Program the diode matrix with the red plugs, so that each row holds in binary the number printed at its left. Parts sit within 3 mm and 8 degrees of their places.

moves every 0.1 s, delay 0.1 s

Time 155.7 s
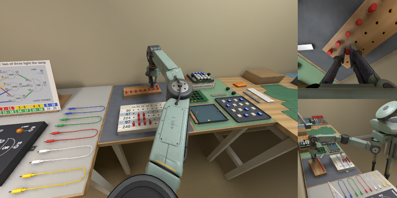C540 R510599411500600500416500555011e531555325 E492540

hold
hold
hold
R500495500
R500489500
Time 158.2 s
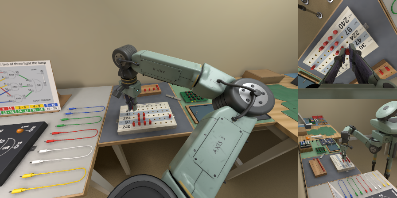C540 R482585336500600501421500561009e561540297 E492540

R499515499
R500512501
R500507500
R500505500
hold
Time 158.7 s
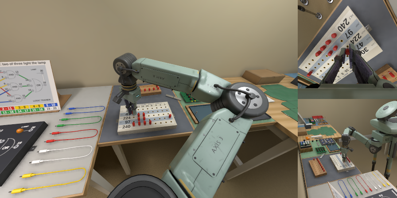C540 R481592336500600500421500561009e562544298 E492540

hold
R500501500
hold
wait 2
R500502500
R500505500
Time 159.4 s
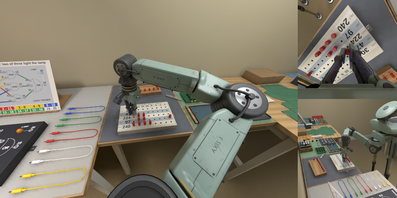C540 R481592336500600500421500561009e562544298 E492540

R500509500
R500512500
R500514500
R500517500
R500518500
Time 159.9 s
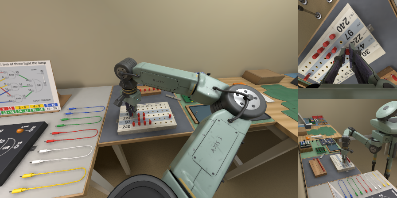C540 R481596336500600501421499561009e563546299 E492540

R501518500
hold
hold
R501507500
R501502500499500499510
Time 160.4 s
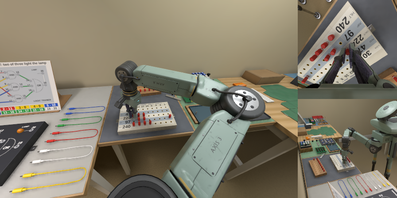C540 R481598336499600501421499561009e563547299 E492540

R501501500499500499509
hold
hold
hold
hold
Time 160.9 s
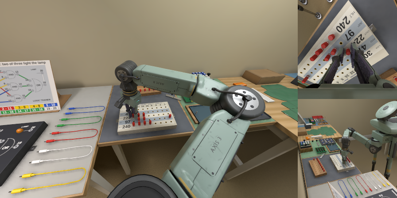C540 R481598336500600500421500561018e563547299 E492540

R499494500
R500487500
R500479501
R502474504
R507474516
R514477530
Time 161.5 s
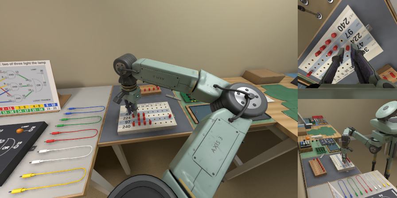C540 R481590336500600500421500561018e562543298 E492540

R520483542500499500500
R523488548500498500500
R525493551
R525496552500498500500
R525499554501498500500
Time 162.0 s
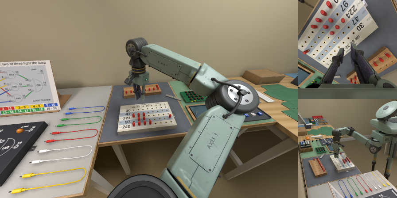C540 R493581360500600499420500560018e558544303 E492540

R525501553
R526501553501499499500
R525501553501498499500
R525502554
R524503553502498499500
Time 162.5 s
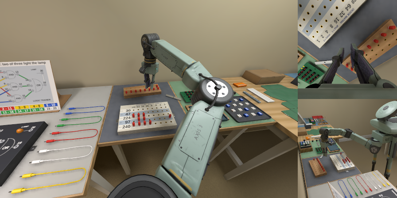C540 R505581384499600499418500557018e550547311 E492540

R523504549502498499500
R521505545502498499500
R517508538
R514512531501499499500
R508517518
